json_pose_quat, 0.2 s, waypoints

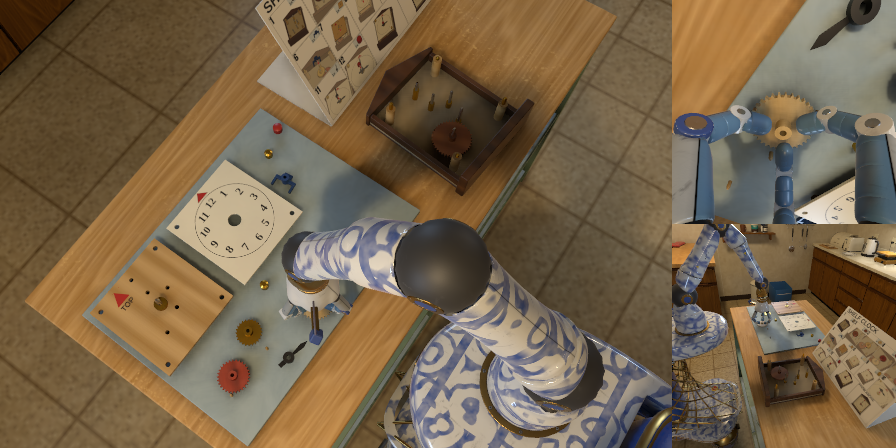R 437 64 31, 0 0 -100, 99 16 0, 27, tips 0 -22 132, 18 11 132, -19 11 133. Base. Camera 209 279 1213, 22 -28 -93, -82 -57 -3
{"arm": {"position": [0.437, 0.064, 0.031], "rotation": [0.002, 0.649, 0.761, -0.001], "gripper": 0.027, "thumb": [0.000, -0.022, 0.132], "index": [0.018, 0.011, 0.132], "middle": [-0.019, 0.011, 0.133]}, "base": [0.000, 0.000, 0.000]}

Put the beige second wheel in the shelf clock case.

{"arm": {"position": [0.437, 0.064, 0.029], "rotation": [-0.001, 0.649, 0.761, 0.002], "index": [0.019, 0.011, 0.132]}}
